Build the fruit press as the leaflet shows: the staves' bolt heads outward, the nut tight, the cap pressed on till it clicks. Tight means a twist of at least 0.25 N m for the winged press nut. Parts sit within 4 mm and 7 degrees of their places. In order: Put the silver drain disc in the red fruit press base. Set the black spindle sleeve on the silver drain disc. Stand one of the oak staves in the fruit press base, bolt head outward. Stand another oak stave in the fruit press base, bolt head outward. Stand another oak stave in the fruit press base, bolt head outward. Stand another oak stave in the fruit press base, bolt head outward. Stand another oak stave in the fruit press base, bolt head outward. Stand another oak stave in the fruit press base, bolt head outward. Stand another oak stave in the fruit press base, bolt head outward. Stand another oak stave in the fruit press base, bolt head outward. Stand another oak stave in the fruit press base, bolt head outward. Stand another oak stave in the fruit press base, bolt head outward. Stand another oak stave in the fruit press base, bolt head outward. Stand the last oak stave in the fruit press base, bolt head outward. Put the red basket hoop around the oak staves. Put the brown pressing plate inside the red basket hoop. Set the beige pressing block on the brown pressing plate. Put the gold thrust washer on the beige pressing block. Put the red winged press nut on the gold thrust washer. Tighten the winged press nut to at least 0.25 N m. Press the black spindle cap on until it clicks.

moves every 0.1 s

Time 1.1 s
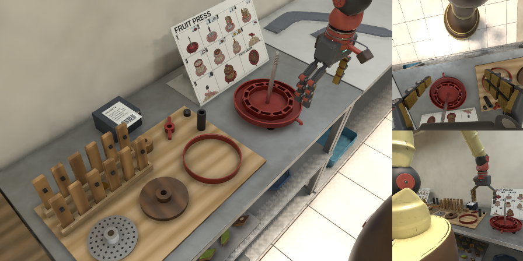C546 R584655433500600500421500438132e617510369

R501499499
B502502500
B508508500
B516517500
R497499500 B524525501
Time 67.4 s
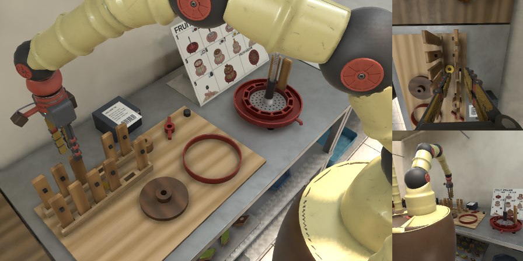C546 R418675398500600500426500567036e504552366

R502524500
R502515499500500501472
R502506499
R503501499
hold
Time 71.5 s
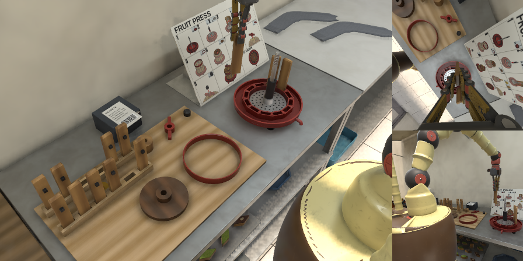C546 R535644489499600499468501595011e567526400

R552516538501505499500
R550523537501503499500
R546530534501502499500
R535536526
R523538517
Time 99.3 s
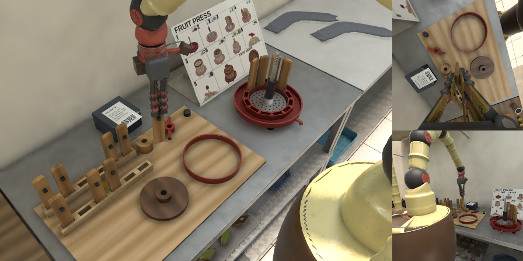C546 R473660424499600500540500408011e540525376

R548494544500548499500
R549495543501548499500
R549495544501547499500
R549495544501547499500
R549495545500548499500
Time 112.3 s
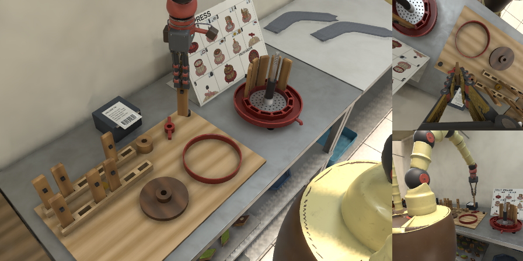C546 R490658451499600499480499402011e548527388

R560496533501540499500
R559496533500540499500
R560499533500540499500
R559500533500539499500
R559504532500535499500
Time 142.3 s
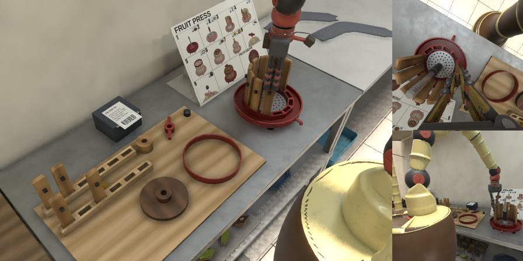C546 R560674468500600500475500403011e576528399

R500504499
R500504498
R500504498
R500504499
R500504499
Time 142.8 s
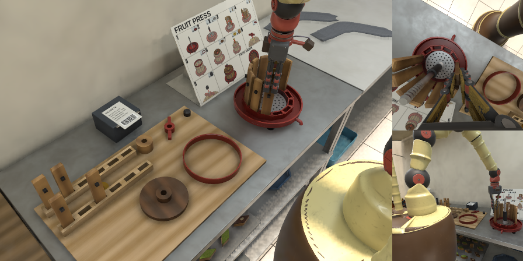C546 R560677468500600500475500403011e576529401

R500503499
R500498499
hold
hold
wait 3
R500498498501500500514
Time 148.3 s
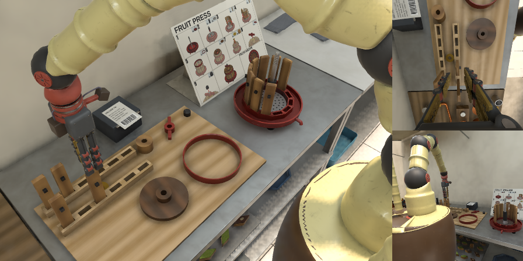C546 R433667384500600500573500431036e515537358

R502498500
hold
hold
R501505500500499500500
R501513500500498500500
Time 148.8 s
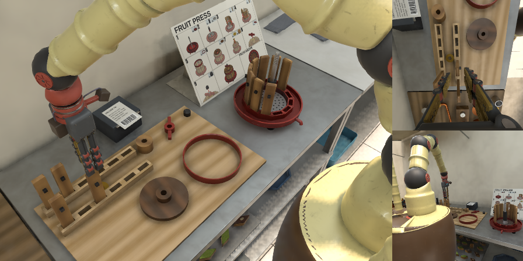C546 R433668384500600500573500432036e515537358

R502524499500498500500
R501529499500498500500
R502526499
R501516500500499501472
R502505500500500501500
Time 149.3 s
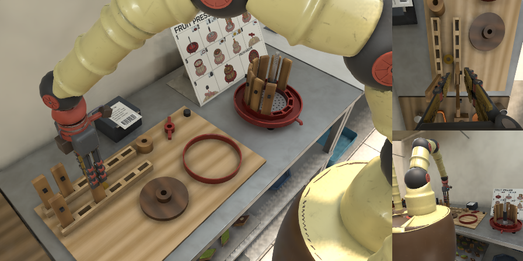C546 R433681384500600500575500434036e510544360

hold
R502498500
hold
hold
hold
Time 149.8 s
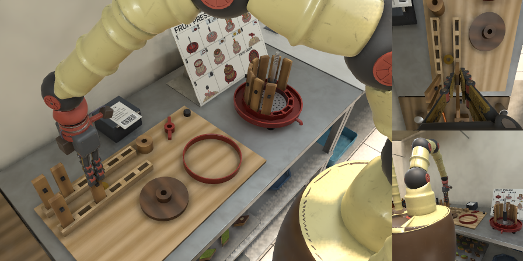C546 R433681384500600500575500434012e510544360

hold
hold
hold
R502497499500500500496
R501491500
R501483500
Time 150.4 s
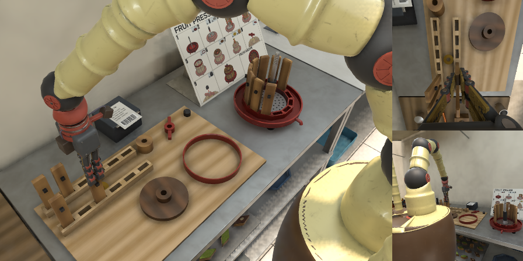C546 R433681384500600500575500434011e511544360

R501468500
R502454500
R503441500500501500500
R505434501500502500500
R506433503500503499500
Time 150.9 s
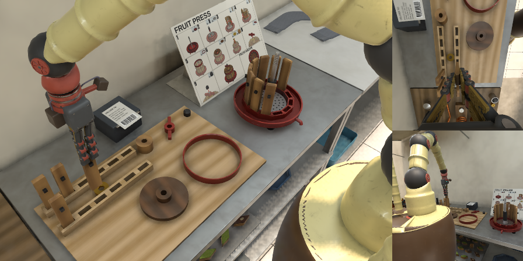C546 R434660384499600500574501433011e520531357

R509439506499504499500
R516455510499504499500
R525469515500503499500
R538479522500504499500
R548482528500505500500
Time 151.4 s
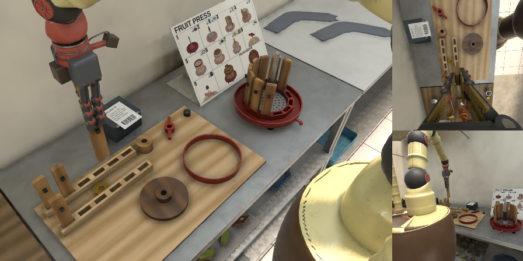C546 R444635391500600500569500428011e533520357

R555483532500506500500
R558482534500506499500
R559482535500506499500
R558483535501506499500
R558483535501506499500
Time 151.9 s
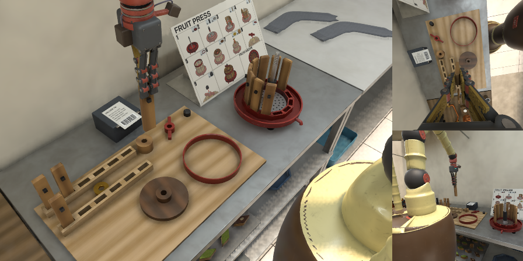C546 R473627408499600500561501421011e553510359

R558483535500506498500
R559483535500506499500
R559483536501506499500
R559483536501506499500
R559483535500506498500
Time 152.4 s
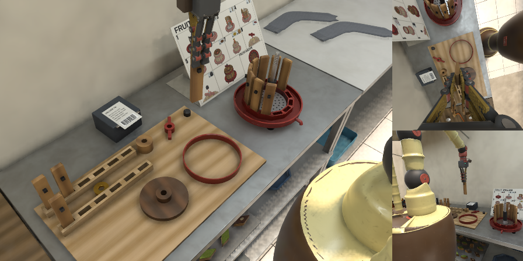C546 R503619427498600500552500414011e569505358

R559483535500506498500
R559483536501506499500
R559483536501506499500
R559483535501506499500
R559483535501506499500
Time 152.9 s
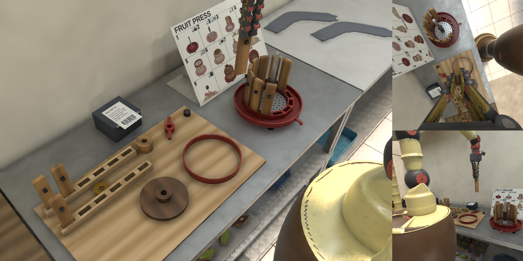C546 R533611446499600500542500409011e579503359

R559484536500505498500
R558484535500505498500
R555485533500506499500
R546487528501505499500
R536493521501504499500
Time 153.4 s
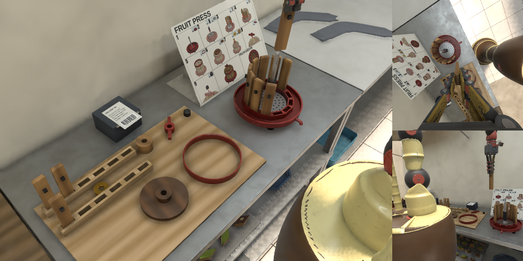C546 R559604462499600499534500406011e584504366

R524510513501503498500
R515528508501503499500
R508547504
R506558503501502500500
R504565501500502499500
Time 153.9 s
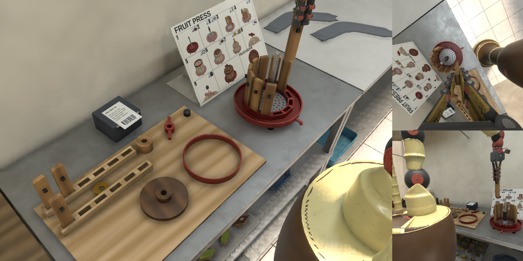C546 R570621468500600500528500404011e585508375

R503566500
R502568499
R501567498
R500561497
R500552497
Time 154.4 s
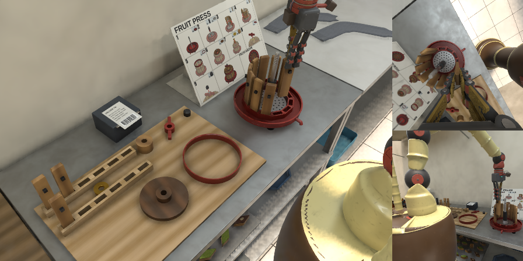C546 R571656469500600499527499404011e583519391

R500537498
R499523498
R499510498
hold
hold
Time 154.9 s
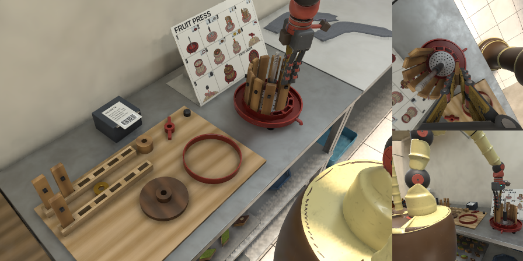C546 R571668469500600500528500404011e582524396

hold
hold
hold
hold
R498498498
hold
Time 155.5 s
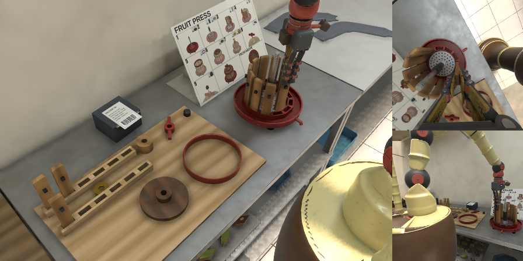C546 R570668469500600500528500404011e582524396

R499499498
R500499498
hold
hold
R500499498
R500502498
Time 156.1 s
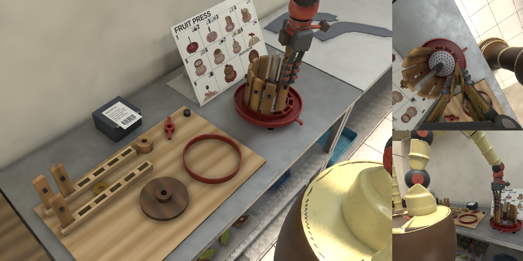C546 R570668469500600500528500404011e582524397

R500504498
R500504499
R500503499
R500503498
R500503498
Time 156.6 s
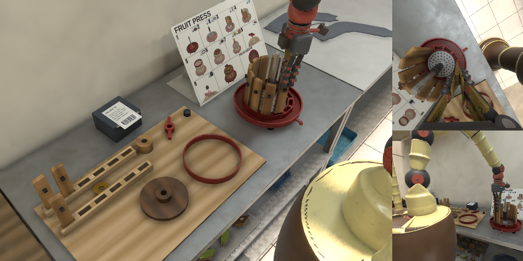C546 R570671469500600500528500404011e582526398

R500503498
R500503498
R499504499
R499504499
R500503499
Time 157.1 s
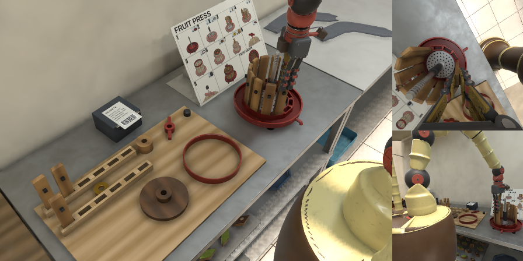C546 R570674469500600499528499404011e581527400

R500503498501500501500
R500503498
R500503499
R500503499
R500504499
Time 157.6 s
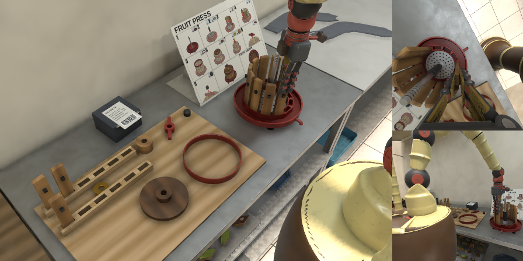C546 R570677468500600500528500404011e581529401

R499503499
R499501499
hold
hold
R500498499
hold
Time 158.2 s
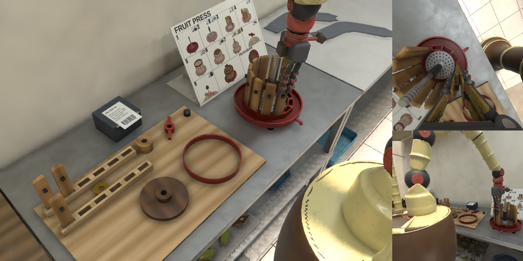C546 R570678469500600500527500404011e581529401

hold
hold
R500499498500500500514
R500499499500500500513
hold
hold
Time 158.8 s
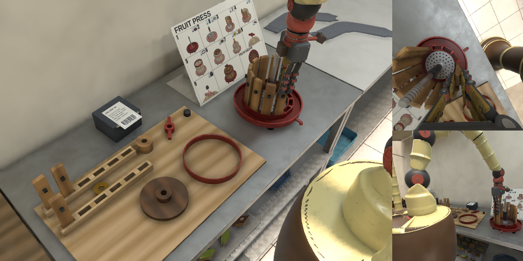C546 R570678469500600500527500404017e581529402

R500498498
hold
R499496498
R499492498
R500483498500500500512
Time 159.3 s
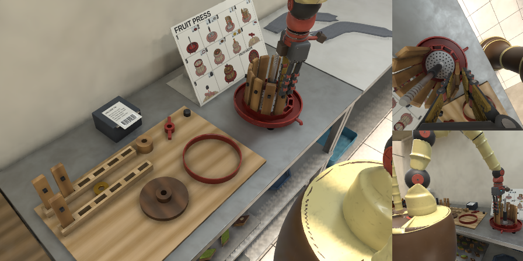C546 R570677469500600500527500404024e581529401

R499467498
R496454497
R487448492500499500500
R476451487500498500500
R461464480500496500500
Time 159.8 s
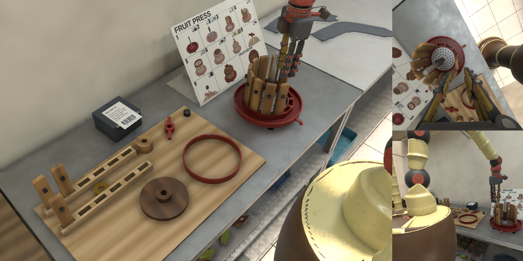C546 R565655466499600501529501404036e581518388

R449480474499495500500
R441493470499494500500
R438499469499494500500
R437502467499493500500
R437501467500493501500
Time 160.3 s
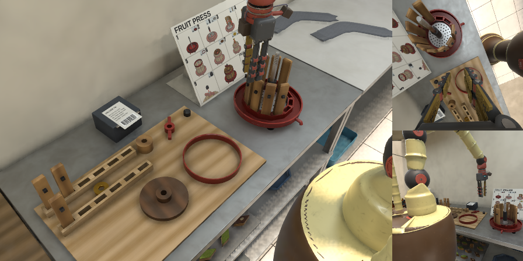C546 R535651451501600500539500408036e570515379

R437501466500493501500
R437501467499493501500
R437501468499493501500
R437502468499493502500
R437502467499493502500
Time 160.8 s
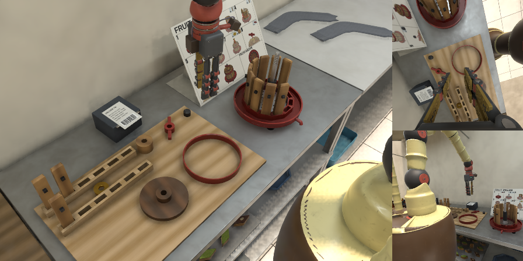C546 R502652434501600501550500413036e556517374

R438501467499493501500
R437501468500493501500
R437502468500494501500
R438503468499494501500
R438503468499493502500
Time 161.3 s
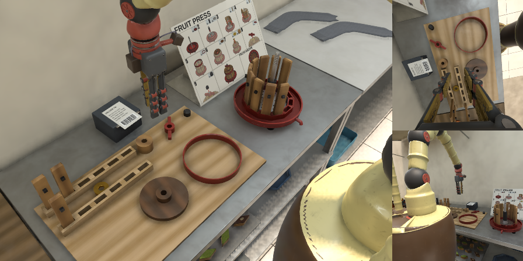C546 R468653418501600501560500420036e539523370

R438504468499493502500
R438504468500493501500
R439506468500493501500
R438507468499494502500
R439510468499495502500
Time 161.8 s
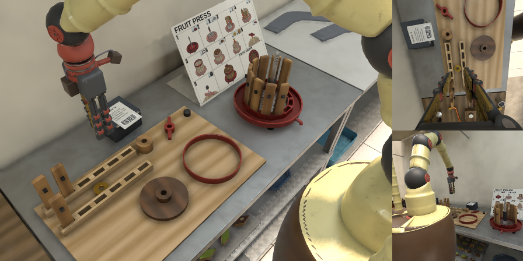C546 R439656403501600501568500427036e519534365

R441512470500496501500
R447515472500497501500
R457518477
R474518486
R490515494
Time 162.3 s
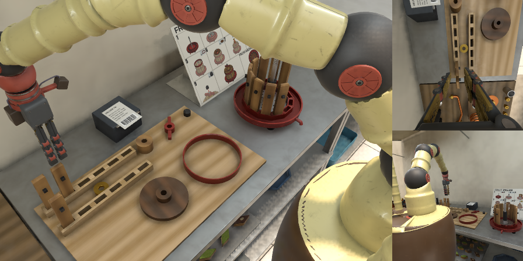C546 R410664388501600500572499431036e502551361

R499508498
R502503499
hold
hold
hold
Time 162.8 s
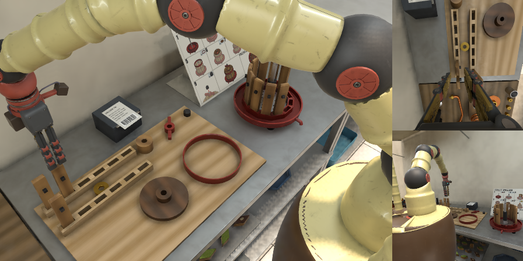C546 R409667388500600500572500431036e501553361

hold
hold
hold
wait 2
R503497500
hold
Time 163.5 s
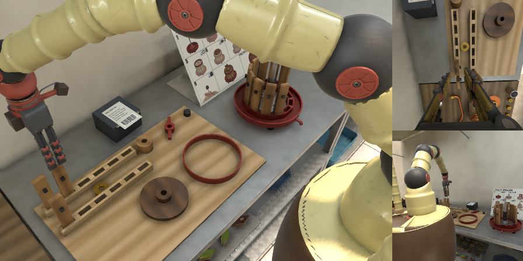C546 R409667388500600500572500431036e501553361

R503497501
hold
R502498500
R502499499
R502504500
R502511500
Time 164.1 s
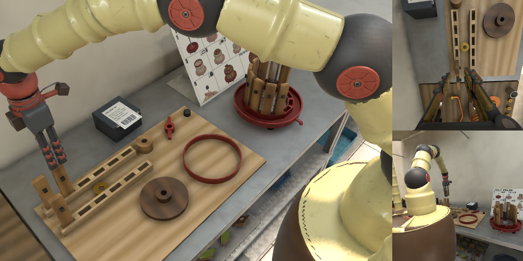C546 R410668388500600500572500431036e501553361

R502521501
R501528500
R502526500
R502518499500500501472
R502507500
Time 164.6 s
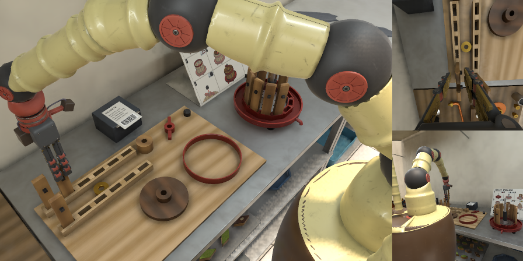C546 R409680388500600500572500431036e498559362

hold
hold
hold
hold
hold
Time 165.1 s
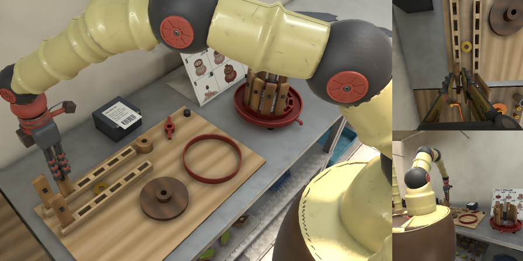C546 R410681389499600500572500431015e498560362

hold
hold
hold
R502497499500500500496
R502493499
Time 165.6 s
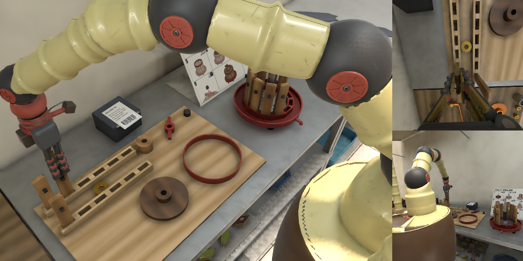C546 R410681388500600500572500431011e498560362

R502486500
R503473501
R505462502
R515460506
R528465513
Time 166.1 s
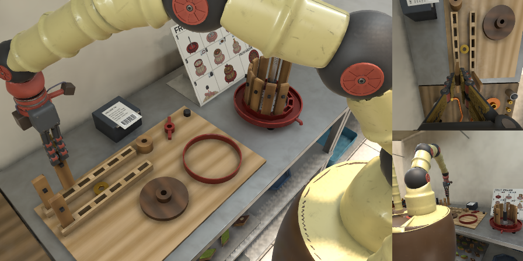C546 R414667390499600500572501431011e503551362

R542470520
R551471526
R556471528
R557471528
R557471527
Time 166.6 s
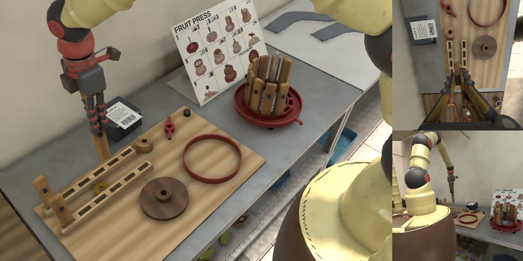C546 R441652404498600500572501431011e522532365

R557472527
R557471528
R558471529
R558471529
R557471529
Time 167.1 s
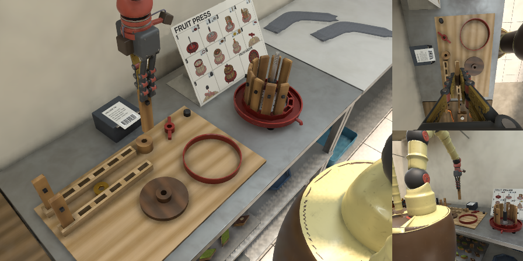C546 R470638419498600500572501431011e544517367

R557471528
R557472528
R557472528
R557471529
R558471529
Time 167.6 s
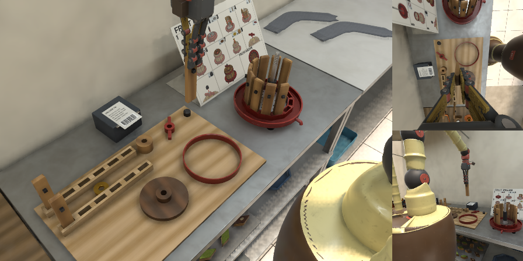C546 R499624433499600500572501431011e562509365

R558472529
R558472529
R558471529
R558471529
R558472529
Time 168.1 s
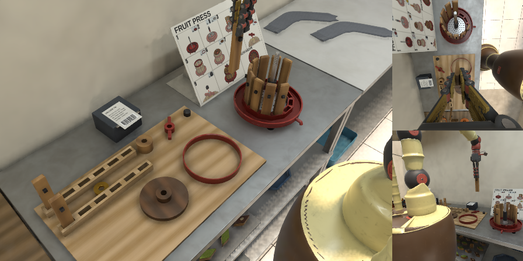C546 R529610448499600500572501431011e576504362

R557471529
R558472529
R558472529
R558472529
R556473528500501499500
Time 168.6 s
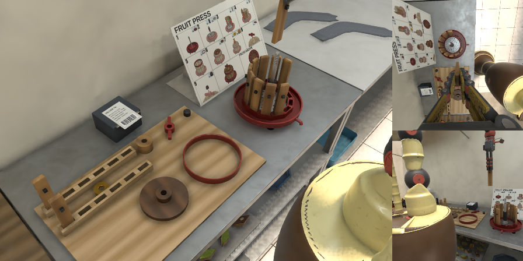C546 R556597462499600500572501431011e583503364

R552474526
R544480521
R533487516
R522505510
R513523505
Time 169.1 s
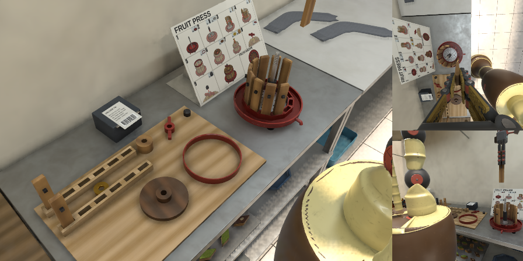C546 R577592472499600499572500430011e588504370

R508543503
R506556502
R505564501
R503565499
R502565498
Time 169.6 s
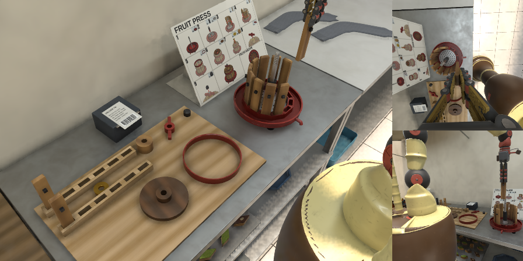C546 R579624474500600499572500430011e588509379

R501566498
R501566498
R501566499
R501561499
R500553498
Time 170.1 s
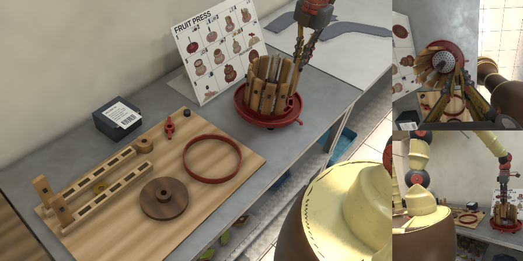C546 R580658474500600499572499430011e587520394

R500538498
R499524498
R499510499
R500504498
hold
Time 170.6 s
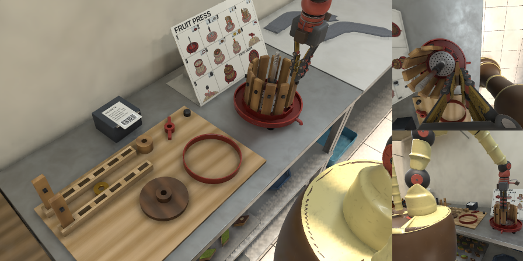C546 R580668474500600500572500430011e586526399

hold
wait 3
R498498498
R497498497
hold
hold
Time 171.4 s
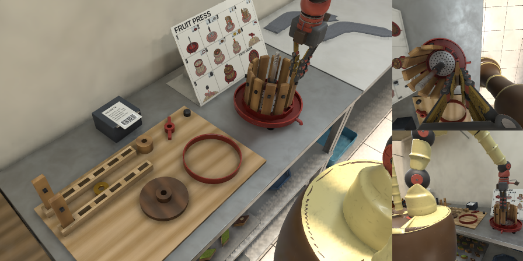C546 R579668474500600500572500430011e586526399

hold
R500499499
R500501499
R500503498
R500504498
